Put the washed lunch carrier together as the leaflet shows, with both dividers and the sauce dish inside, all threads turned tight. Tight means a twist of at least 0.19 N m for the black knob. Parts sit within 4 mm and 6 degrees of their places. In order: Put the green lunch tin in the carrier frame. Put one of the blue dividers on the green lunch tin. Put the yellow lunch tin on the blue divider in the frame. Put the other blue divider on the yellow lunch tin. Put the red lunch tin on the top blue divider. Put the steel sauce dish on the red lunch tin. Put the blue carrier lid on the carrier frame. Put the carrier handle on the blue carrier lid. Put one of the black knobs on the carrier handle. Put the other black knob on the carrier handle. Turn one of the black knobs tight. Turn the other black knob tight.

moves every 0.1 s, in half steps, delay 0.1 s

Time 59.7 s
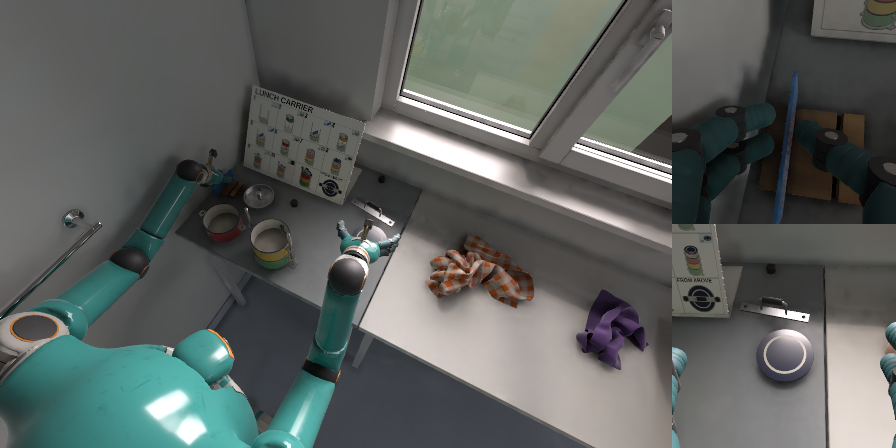C558 R526683361527557577594500467126t500425645i512574646m488574647e498716282 L403737447507580560595514471013t500516645i512486646m488486646e368708346

L500514500
hold
hold
Lt500496500i500503500m500503500
Lt500495500i500504500m500504500
Lm500504500
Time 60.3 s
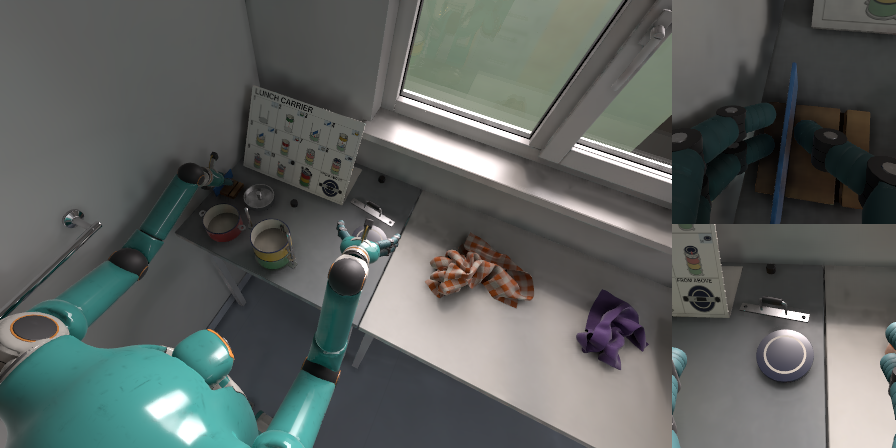C558 R526683361527557577594500467126t500425645i512574646m488574647e498716282 L403739447507579560595514471008t500513645i512488646m488488646e368708346

Lt500495500i500504500m500504500
Lt500495500i500504500m500504500
Lt500495500i500504500m500504500
Lt500501500i500499500m500505500
Lt500497498i500502499m500502499
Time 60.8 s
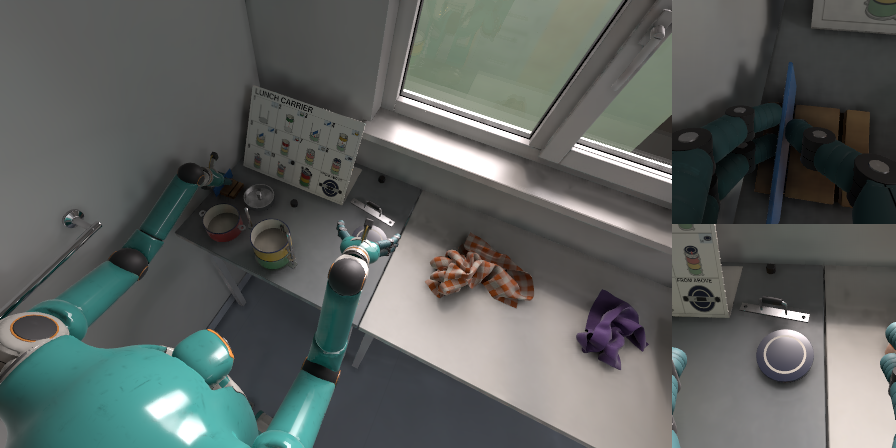C558 R526683361527557577594500467126t500425645i512574646m488574647e498716282 L403739447507579560595514471000t500509646i512491647m488492647e368708346

Lt500492496i500506497m500505497
Lt500486494i500510496m500508496
L500498500t500487494m500508496
L500484500m500509496
L501468499
